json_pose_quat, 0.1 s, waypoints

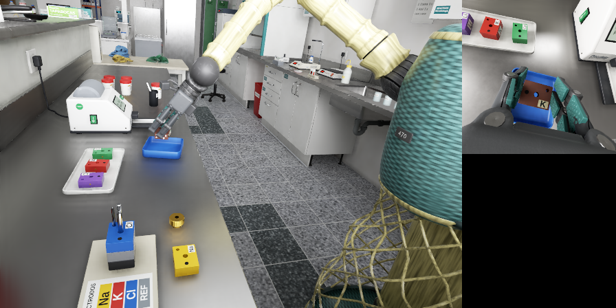R 870 -232 86, 58 -6 -81, -10 -100 0, 53. Camera 775 656 413, -15 -90 -42, -99 12 10
{"arm": {"position": [0.870, -0.232, 0.086], "rotation": [0.015, 0.950, -0.045, 0.308], "gripper": 0.053}}

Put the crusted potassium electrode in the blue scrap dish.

{"arm": {"position": [0.870, -0.232, 0.071], "rotation": [0.011, 0.951, -0.043, 0.307], "gripper": 0.045}}
